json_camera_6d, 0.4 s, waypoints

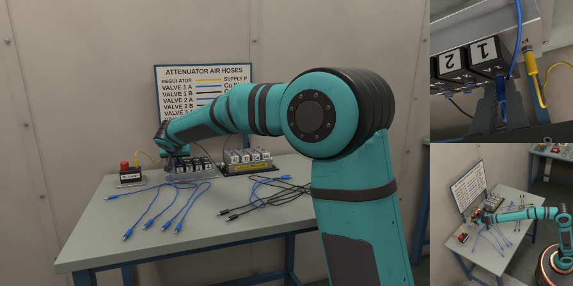R -151 63 999, -2 39 92, -100 6 -4, 11. Camera 380, -4 -97 -24
{"arm": {"position": [-0.151, 0.063, 0.999], "rotation": [0.071, 0.919, -0.388, -0.997, 0.058, -0.043], "gripper": 0.011}}

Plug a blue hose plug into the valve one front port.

{"arm": {"position": [-0.151, 0.062, 0.995], "rotation": [0.071, 0.919, -0.388, -0.997, 0.058, -0.044], "gripper": 0.024}}
